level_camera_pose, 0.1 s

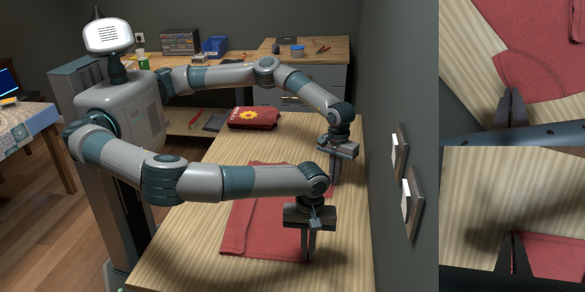R 167 758 649, 0 100 0, -98 0 22, 4. L 332 758 967, 0 100 -1, -71 0 70, 4. Base. Camera 1572, -5 51 86, 99 10 0
R542689412500600500402500522004 L583689492500600499429500570004 B500500500

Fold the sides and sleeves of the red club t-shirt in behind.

R542689412500600500402500522000 L583688492500600501429500570000
